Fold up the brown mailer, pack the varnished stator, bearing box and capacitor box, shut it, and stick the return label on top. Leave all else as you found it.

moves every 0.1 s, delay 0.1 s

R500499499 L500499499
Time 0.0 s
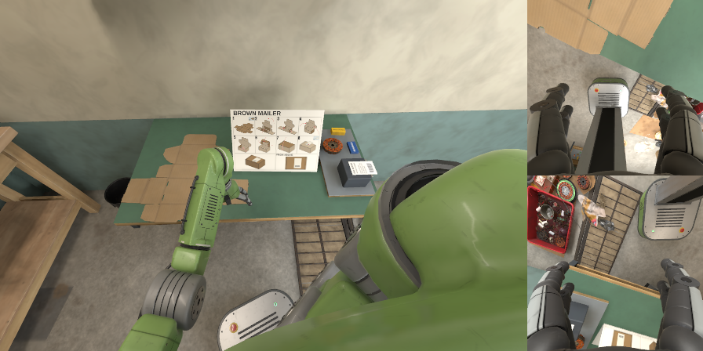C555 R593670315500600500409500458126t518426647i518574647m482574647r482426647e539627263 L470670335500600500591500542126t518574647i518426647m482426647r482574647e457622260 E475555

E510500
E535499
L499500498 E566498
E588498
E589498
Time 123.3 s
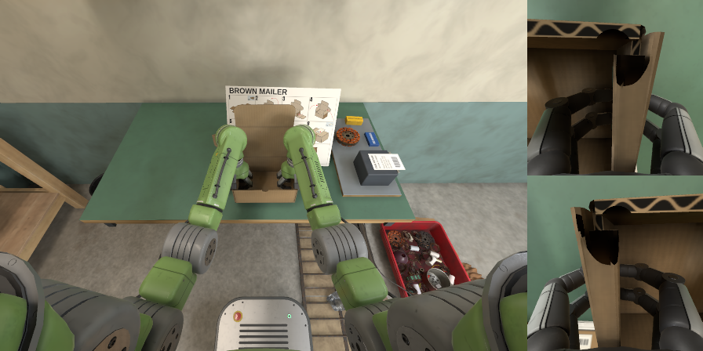C554 R528672361502600500400502500005t519489630i518510630m482510630r482489629e542618286 L476672361498600500400498499005t518512629i518491629m482491629r482511630e461619286 E500554

R499504500 L499504500
R500504499 L500504499
R500504499 L500504499
R500503499 L500503499
R500501499
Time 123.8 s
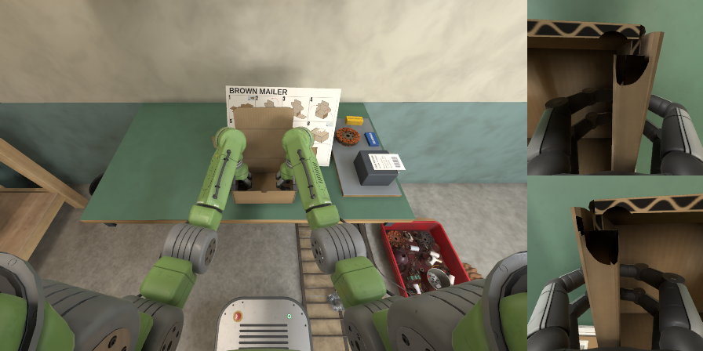C554 R528675361502600500400502500005t519489630i518510630m482510630r482489629e542619286 L475674361498600500400498499005t518512629i518491629m482491629r482511630e461619286 E500554

hold
hold
R500499499500500501500t500503498i500493496m500495497r500506497 Lt500497498i500505497m500506497r500494497
Rt500499500i500499500m500499500r500501500 L500499499500501499500t500499500i500501500m500501500r500499500
R500498499500500502500i500501500m500501500r500499500 L500498499500501498500t500501500i500499500m500499500r500501500
R500497499t500499500i500502500m500502500r500498500 L500497499t500502500i500498500m500498500r500501500
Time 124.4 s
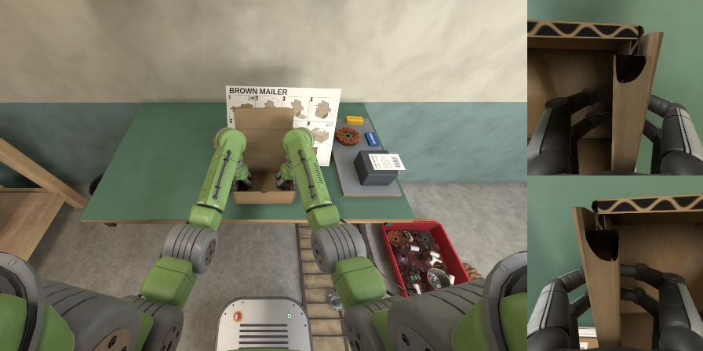C554 R528675361501600500400501500006t519488630i518510630m482511630r482489630e542619286 L475675361499600500400499500006t518512630i518490630m482490630r482512631e460620286 E500554

R500493499t500498500i500502500m500502500 L500493499t500502499i500498499m500498499r500502499
R500487499t500497500i500503500m500503500r500498500 L500488499t500503499i500498499m500497499r500502499
R500481499t500492500i500509500m500508500r500492500 L500481499t500508501i500491500m500491500r500508500
R500475499t500487500i500514500m500513500r500486501 L500475499t500513502i500486501m500485501r500513500
R500466499t500488501i500513500m500513500 L500466499t500511502i500486501m500486501r500512500
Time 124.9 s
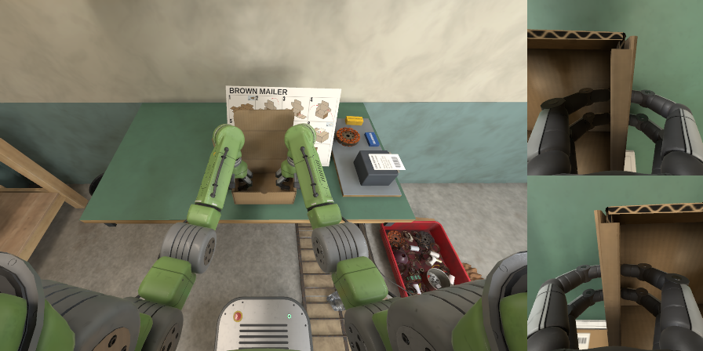C554 R528669361500600500400500500020t519482630i518517631m482517630r482483630e542616286 L475669361500600500400500500020t518519630i518484629m482484630r482518630e460617286 E500554

R500460499r500492500 L500460499i500491501
R500458499 L500458499
R501461498501500500500t500500499r500498500 L499461498501500500500
R505467496504500500500t500500499 L495467496504500500500t500500499
R510474493507500500500 L490474493507500500500
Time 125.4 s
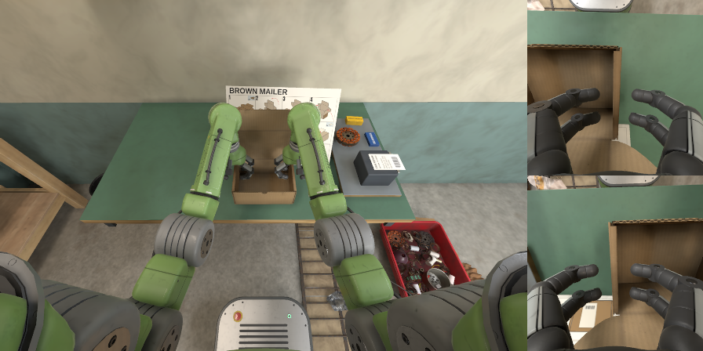C554 R528650361500600502400500500040t519472631i518528631m482528630r482472630e542607286 L475650361500600502400500500040t518528631i518473631m482472630r482528630e460607286 E500554

R517480489509500500500 L483480489509499500500
R521484487509500500500 L479484487509499500500
R515491491 L485490491
R506497496
hold
